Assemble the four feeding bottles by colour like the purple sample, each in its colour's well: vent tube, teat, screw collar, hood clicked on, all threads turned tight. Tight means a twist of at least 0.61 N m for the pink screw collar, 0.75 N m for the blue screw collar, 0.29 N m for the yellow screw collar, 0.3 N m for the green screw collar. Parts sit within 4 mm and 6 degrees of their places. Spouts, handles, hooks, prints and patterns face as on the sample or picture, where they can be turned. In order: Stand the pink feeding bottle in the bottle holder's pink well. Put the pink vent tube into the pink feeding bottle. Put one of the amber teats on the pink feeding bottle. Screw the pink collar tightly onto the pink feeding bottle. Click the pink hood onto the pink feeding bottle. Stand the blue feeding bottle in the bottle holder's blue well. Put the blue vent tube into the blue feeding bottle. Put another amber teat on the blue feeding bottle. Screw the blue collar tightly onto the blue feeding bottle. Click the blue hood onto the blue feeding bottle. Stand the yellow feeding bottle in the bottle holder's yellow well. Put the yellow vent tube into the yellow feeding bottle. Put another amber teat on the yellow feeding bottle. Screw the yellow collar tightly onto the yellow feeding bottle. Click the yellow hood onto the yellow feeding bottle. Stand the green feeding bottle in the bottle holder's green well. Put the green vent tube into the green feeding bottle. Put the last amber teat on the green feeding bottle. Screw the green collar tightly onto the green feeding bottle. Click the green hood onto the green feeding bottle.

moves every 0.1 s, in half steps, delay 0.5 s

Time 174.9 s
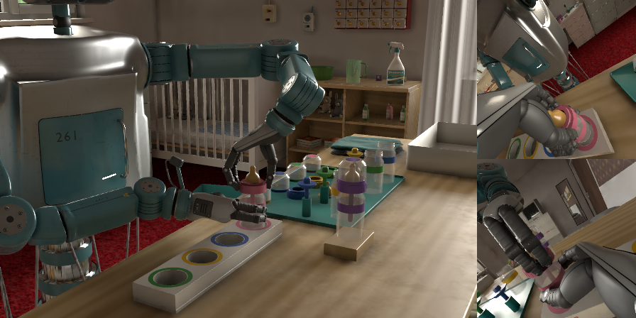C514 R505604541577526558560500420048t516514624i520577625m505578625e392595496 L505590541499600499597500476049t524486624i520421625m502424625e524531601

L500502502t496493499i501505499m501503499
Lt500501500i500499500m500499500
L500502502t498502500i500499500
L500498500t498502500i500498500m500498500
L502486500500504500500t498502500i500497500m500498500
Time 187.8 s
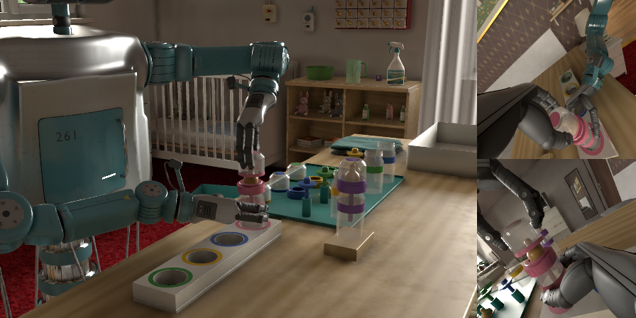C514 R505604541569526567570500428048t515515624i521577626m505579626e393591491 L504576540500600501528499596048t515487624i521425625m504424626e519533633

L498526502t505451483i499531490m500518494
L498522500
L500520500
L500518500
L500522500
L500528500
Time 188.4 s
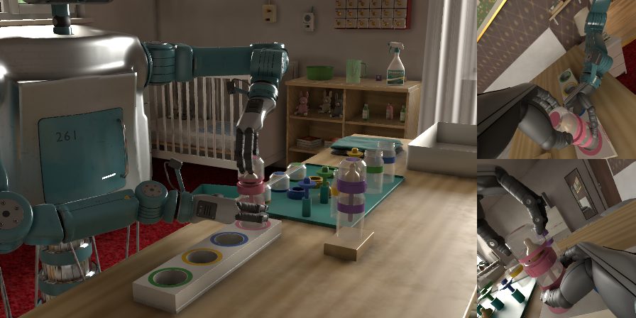C514 R505604541569526567570500428048t515515624i521577626m505579626e393591491 L504580540500600501528499596047t515487624i521425625m503424626e519533634

L500532500
L500534502
L500538502
L500540502
hold
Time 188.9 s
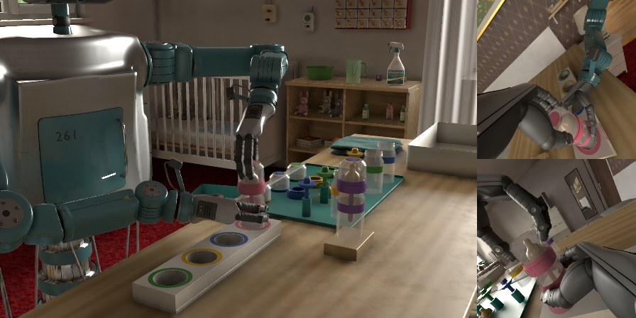C514 R505604541569526567570500428048t515515624i521577626m505579626e393591491 L504582540501600500528500596047t515487625i522426625m503425625e519534634

L500540502
hold
hold
L500538504
hold
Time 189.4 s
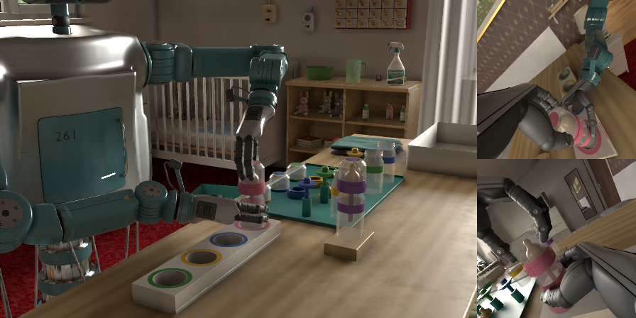C514 R505604541569526567569500428048t515516624i521578626m505579626e393591491 L504583540501600499528501596047t515489624i522428624m503426624e519535634

hold
L500534504
L500528504
L500520504
L500512504
L500506502
L500500502
L500496502
L500494502
R500500498
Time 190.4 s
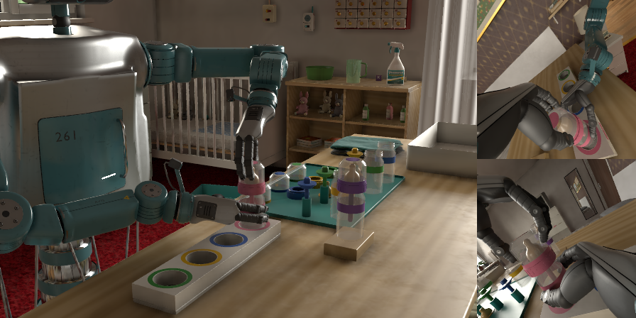C514 R505604541569526567570501428048t515516624i521578626m505579626e393591491 L504583540501600500528500596047t515489624i522428624m503427624e519535634

hold
hold
Rt500514498i500491499m500494499 L500502500t502473495i499516496m501509498
Rt500501500i499500500m500499500 L500504500t500501500i500501500m500501500
Rt500499500i500501500m500501500 Li500499500m500499500
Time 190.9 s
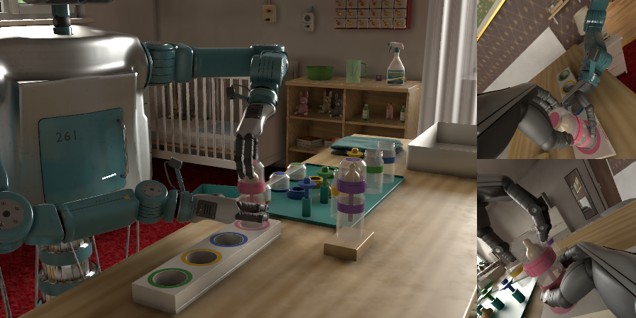C514 R505603541569525567570500428048t515516624i521578626m505579626e393591491 L504582540500600500528500596047t515488624i522427625m503426625e519534634

Rt500499500i500502500m500502500 L500498500t500501500i500498500m500498500
Rt500499500i501502500m500503500 L500486500t500501500i500498500m500498500
R498500498t500498500i500503500m500503500 L500470500t500501500i500498500m500497500
R488498490t500492500i500508500m500508500 L502450502t500505499i500492500m500492500
R477496477t500490500i500510500m500510500 L508436508500498500500t500503499i499491500m500491500
R461494461t500492500m500506499e463494459 L529434529500492500500t500501500m501494500
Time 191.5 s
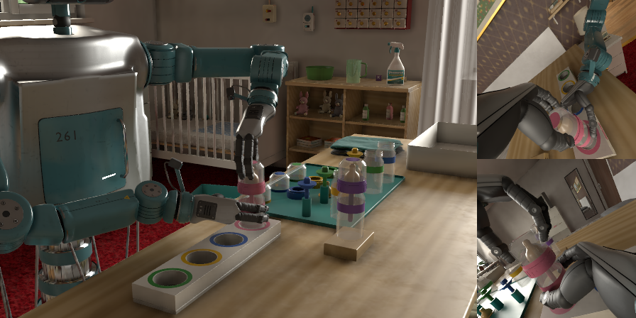C514 R505604541569526567570500428052t515513624i521579626m505580626e393591491 L504582540500600500528500596052t515491625i522425625m503424625e519534634

R449492449e449490449 L551442549500484500500t500498500
R441492439500502500500t500499500e437490451 L567464566500476500500
R439494435500506500500e431490456 L572486574500470500500t500498500
R440496433500508500500e429490462 L576504576500466500500
R444498431500508500500 L576512576502466500500
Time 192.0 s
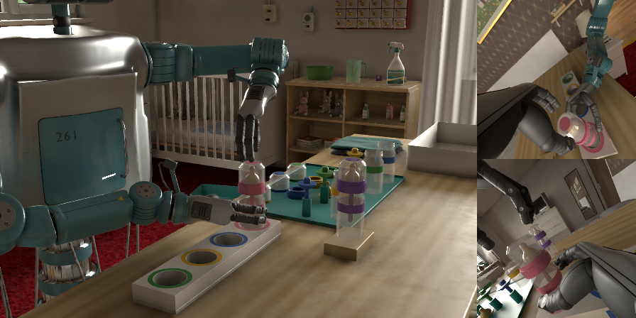C514 R502603538569526567570500428069t515505624i521588626m505590626e390591488 L505571542500600500527500596064t515495624i522417625m503415625e519532634

R446498431500508500500e422496482 L576516576502466500500
R446498433500508500500 L576516576500466500500
R455498445 L576518576500466500500
R469500459 L576518576502466498500e469506531
R485502478 L576518576502466498500
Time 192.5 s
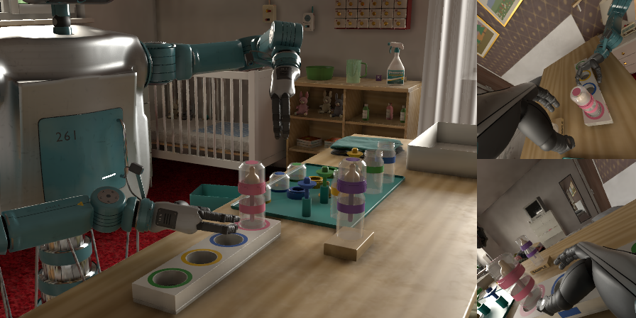C514 R486601521572526564566500425073t515503624i522590626m505590625e374588476 L524565560500600500502500600063t515492624i522415625m504415625e510530650

R496500492500502500500 L576518576500466500500
L574518576500466500500
L576518574500468498500
L576516576502468498500
L576516576502466500500
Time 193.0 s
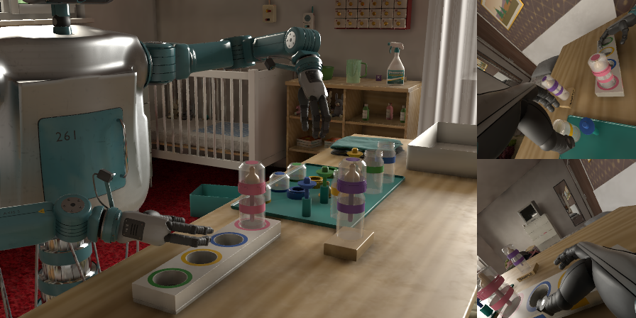C514 R475601506575526561563500422073t515503624i522590626m505590625e357586471 L544569580500600500471500596063t515492624i522415625m504415625e500530661

L574518576500466500500e506506496
L574518574500466498500
L576516574500466498500
L576516574502466498500
L576518576502466498500
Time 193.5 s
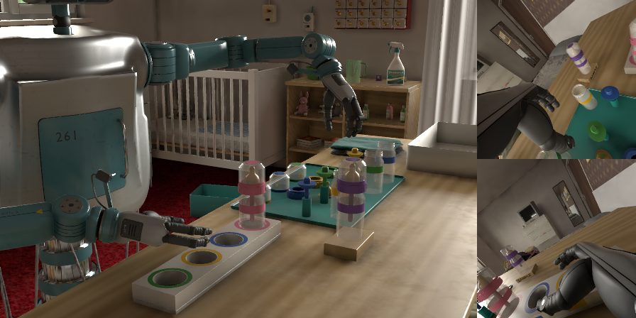C514 R475601506575526560562500422073t515503624i522590626m505590625e356586471 L564574600500600500444500583063t515492624i522415625m504415625e496530665

L574520574500468500500
L570520570500470500500
L567522564502474498500
L553522551502480498500
L539520537500488498500
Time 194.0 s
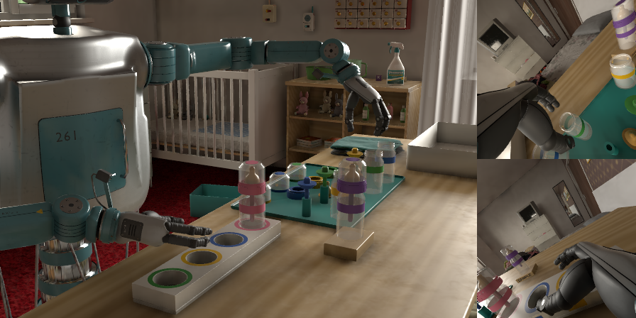C514 R475601506575526560562500422073t515503624i522590626m505590625e356586471 L584578620500600500421500561063t515492624i522415625m504415625e499531662

L523516523
L514514512
L506510504502500500500
L502504500
hold
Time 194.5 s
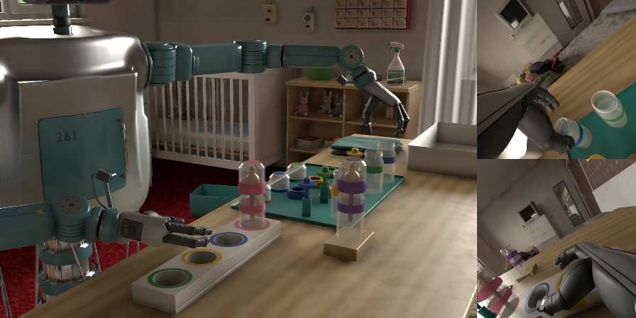C514 R475601506575526560562500422073t515503624i522590626m505590625e356586471 L601584637500600500409500541063t515492624i522415625m504415625e508532653

hold
hold
L502510500t500496500i500502500m500501500
L502520500t501492500i499505500m500502500
L500524500t500498500i500501500
L498522502
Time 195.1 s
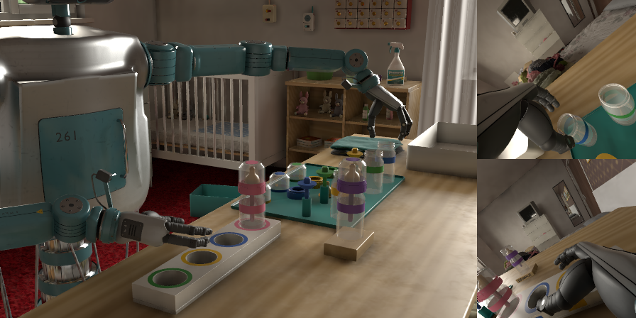C514 R475601506575526560562500422073t515503624i522590626m505590625e356586471 L603586639500600500409500540063t515492624i522415625m504415625e511533648

L500520500t500503500
L500516500
L500510500
hold
hold
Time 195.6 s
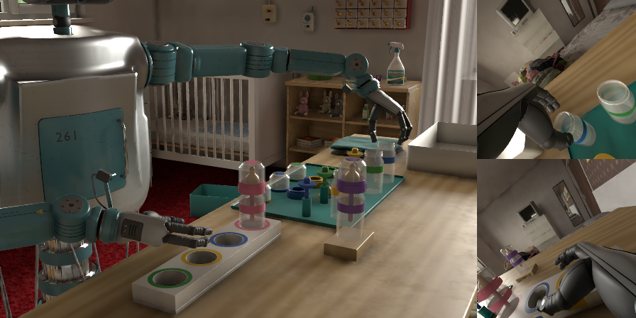C514 R475601506575526560562500422073t515503624i522590626m505590625e356586471 L603590639500600500409500540056t515488624i521418625m504416625e512534648

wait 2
Lt500494500i500506500m500505500
hold
Lm500505500
Lt500496500i500505500m500505500
Lt500496500i500505500m500505500
Lm500505500
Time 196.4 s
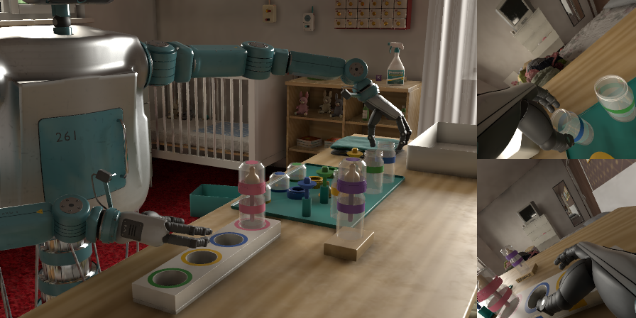C514 R475601506575526560562500422073t515503624i522590626m505590625e356586471 L603593640500600500409500540059t515490624i521416625m504416625e512535647

Lt500496500i500504500m500505500
Lt500501500i500499500m500505500
Lt500498500i500501500m499500500
Lt500491499i499504499m500501499
Lt501484498i499509499m500502499
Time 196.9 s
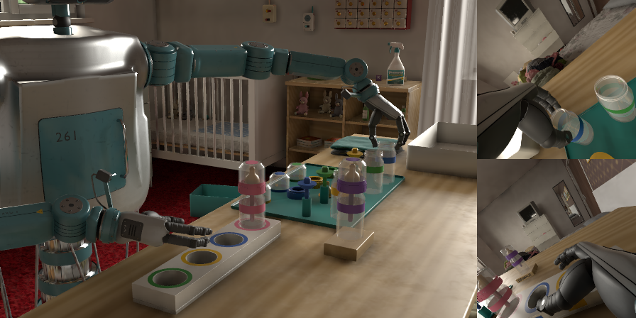C514 R475601506575526560562500422073t515503624i522590626m505590625e356586471 L603593640500600500409500540044t515483624i521425625m504424625e512535647

Lt501484497i499510498m501504499
L500492500t501484497i500511498m500506499
L500480500i500512498m500507499
L500460500
L500440500
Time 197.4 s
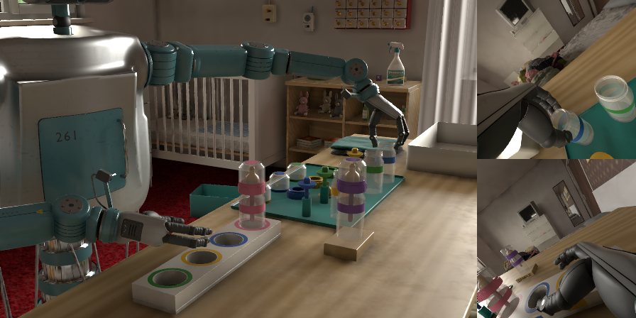C514 R475601506575526560562500422073t515503624i522590626m505590625e356586471 L603593639500600500409500540041t515483624i521426625m504427625e512535647

L498418496
L490404488
L477402475
L461410459
L449424445
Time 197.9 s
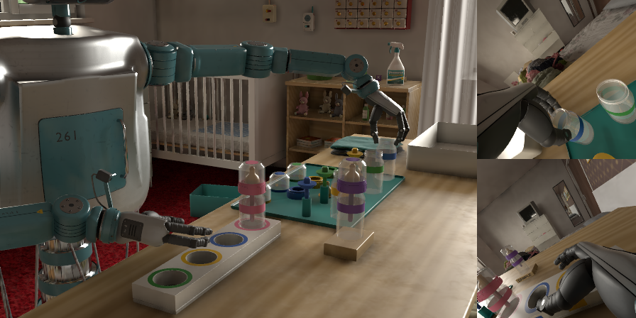C514 R475601506575526560562500422073t515503624i522590626m505590625e356586471 L603589639500600500409500541039t515481624i521427625m504427625e511534648

L440440433
L432456426e475506529
L428466422e481510524
L426474418
L426480416
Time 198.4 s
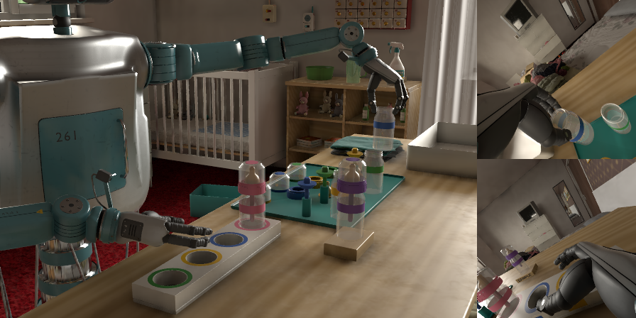C514 R475601506575526560562500422073t515503624i522590626m505590625e356586471 L599565634500600500409500540039t515481624i521427625m504428626e508530653

L424486418
L426488416
L426488416
L424488416
L424488418
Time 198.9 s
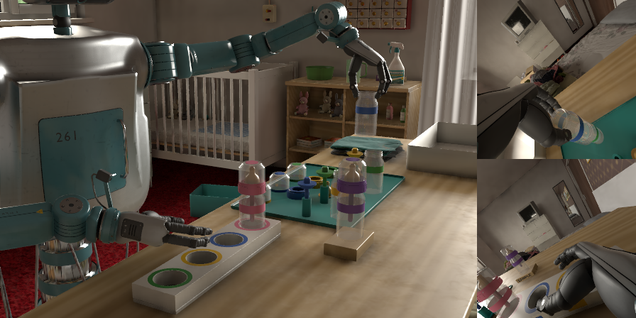C514 R475601506575526560562500422073t515503624i522590626m505590625e356586471 L581553615501600501408500540039t515481624i521427625m504428626e501531660

L426488418
L426488418
L426488418
L426488418
L426488418e546482433
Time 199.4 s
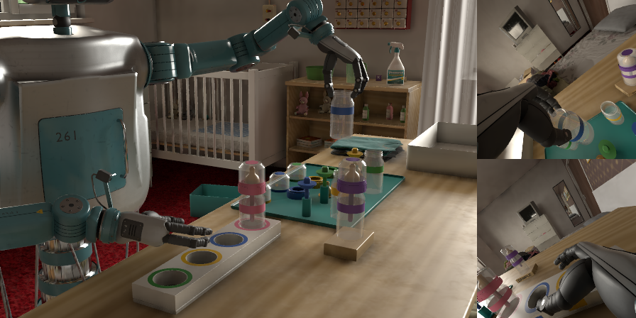C514 R475601506575526560562500422073t515503624i522590626m505590625e356586471 L561549593501600501408500540039t515481624i521427625m504428626e502530659

Re498498504 L424488418e542476425
L424486418e542474415
L426488418e538472403
L426490416t500484497i499511498m501506498e532468397
L424492418e516456400
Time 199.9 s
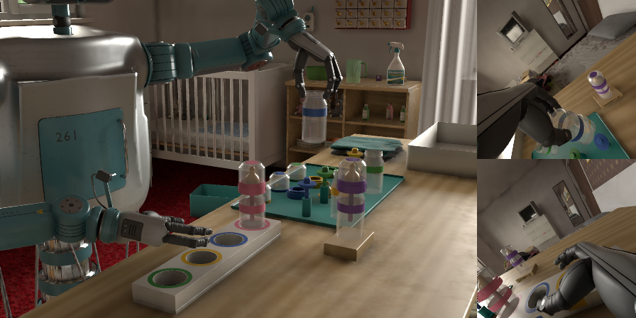C514 R475601506575526560562500422073t515503624i522590626m505590625e356586471 L541546572500600500409500540039t515481624i521427625m504428626e511528648

L424496418e504438404
L426504418e492428410
L426514418e482430408
L430530424e476440411
L436548430e480470412
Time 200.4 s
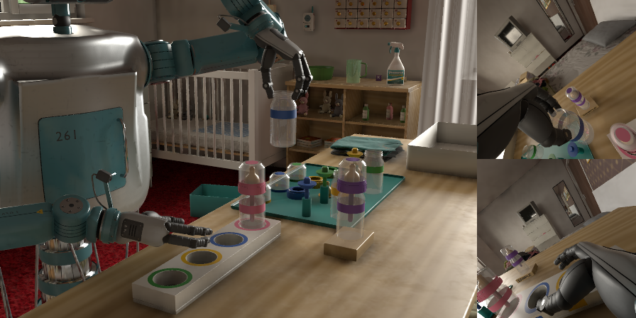C514 R475601506575526560562500422073t515503624i522590626m505590625e356586472 L521543550500600501409500540039t515481624i521427625m504428626e521521624

L451570447e488500424
L469594465
L484602484
L494602496
L500588500
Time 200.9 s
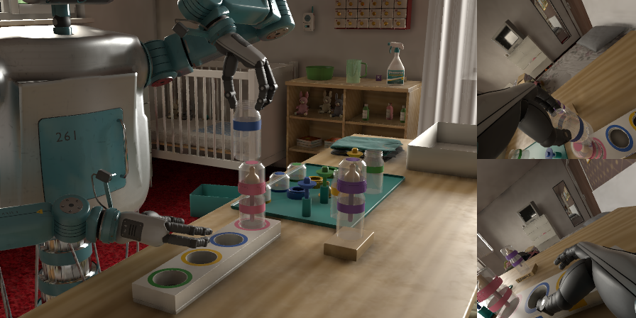C514 R475601506575526560562500422073t515503624i522590626m505590625e356586471 L501546529500600501408500540039t515481624i521427625m504428625e519504599

L500570502
L500550500e502524490
L500534500e500510494
L500518500e500508496
Le500502500
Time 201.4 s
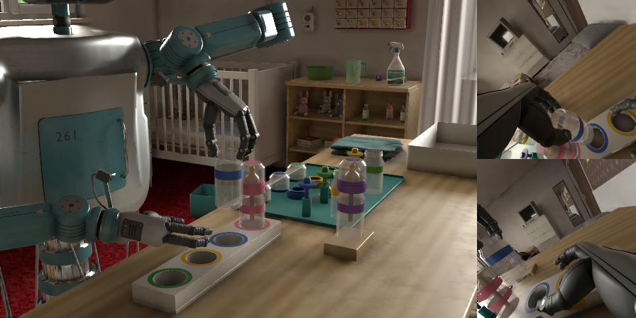C514 R475601506575526560562500422073t515503624i522590626m505590625e356586471 L493570520500600501408500540039t515481624i521427625m504428625e519511584

hold
hold
hold
hold
L498510498
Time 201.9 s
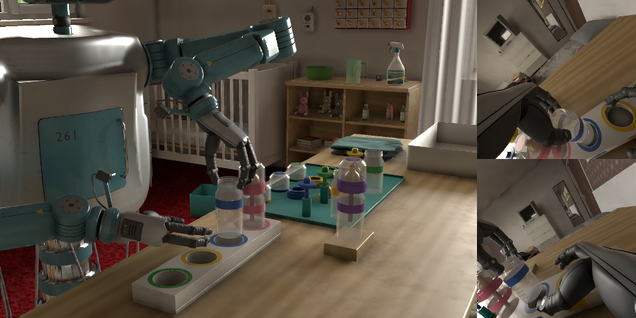C514 R475601506575526560562500422073t515503624i522590626m505590625e356586471 L493582520500600500409500540039t515481624i521427625m504428625e519517582

L496518498
L498524498
L500524500
L500526502
L500526500
